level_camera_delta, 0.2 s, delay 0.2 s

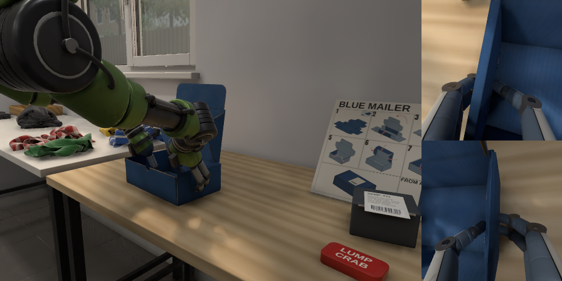R -44 284 772, 18 88 45, 78 15 -61, 15, tips 0 -16 142, 12 16 145, -12 16 144. L -204 309 948, 10 91 39, 77 17 -61, 3, tips 0 8 142, 12 -12 146, -12 -13 146. Base. Camera 330, 0 21 98, 100 -1 0

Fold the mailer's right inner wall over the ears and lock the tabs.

R498503500500500501485t500520491i500484494m500483494 L500500500500500500505t500503500i500497500m500497500 B500500500
